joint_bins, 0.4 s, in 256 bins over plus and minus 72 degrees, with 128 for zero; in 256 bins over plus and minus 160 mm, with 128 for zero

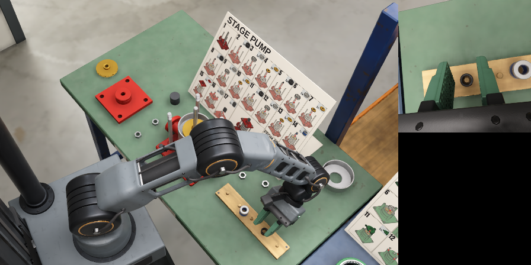R joints 16 54 83 -19 85 -18, 439 -169 60, -69 -13 -71, -19 98 1, 31. Torso joints 498. Base. Camera 45 -479 1254, 27 46 -85, 88 -48 2

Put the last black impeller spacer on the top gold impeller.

128 129 127 128 128 128 84 128 128 128 128
